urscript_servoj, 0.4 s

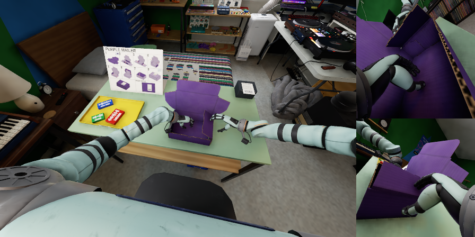R joints 64 56 -103 86 32 37 37, 465 -124 87, 3 61 -79, 53 66 53, 63, tips 12 1 105, 18 77 105, 3 78 105. L joints 32 24 -41 78 86 -50 -31, 472 25 20, 7 -26 -96, -37 89 -27, 24, tips 13 -21 104, 18 -57 106, 3 -57 105. Torso joints 322. Base. Head 10 52. Camera 90 12 641, 57 11 -82, 17 -98 -1
servoj([1.1232, 0.9770, -1.8010, 1.4934, 0.5628, 0.6372, 0.6458]) # right
rq_move(55) # right
set_thumb([0.012, 0.001, 0.105]) # right
set_index([0.018, 0.077, 0.105]) # right
set_middle([0.003, 0.078, 0.105]) # right
servoj([0.5672, 0.4213, -0.7188, 1.3595, 1.4998, -0.8748, -0.5439]) # left
rq_move(180) # left
set_thumb([0.013, -0.021, 0.104]) # left
set_index([0.018, -0.057, 0.106]) # left
set_middle([0.003, -0.057, 0.105]) # left
set_torso([0.322])
set_base([0.000, 0.000, 0.0000])
set_head([0.1759, 0.9062])

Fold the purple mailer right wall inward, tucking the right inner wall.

servoj([1.2027, 0.8716, -1.8553, 1.4231, 0.4087, 0.6856, 0.6257]) # right
set_thumb([0.013, 0.001, 0.104]) # right
set_index([0.018, 0.078, 0.105]) # right
servoj([0.5599, 0.4099, -0.7158, 1.3335, 1.5136, -0.8621, -0.5892]) # left
rq_move(154) # left
set_thumb([0.011, -0.013, 0.106]) # left
set_index([0.017, -0.058, 0.106]) # left
set_base([0.000, 0.000, 0.0001])
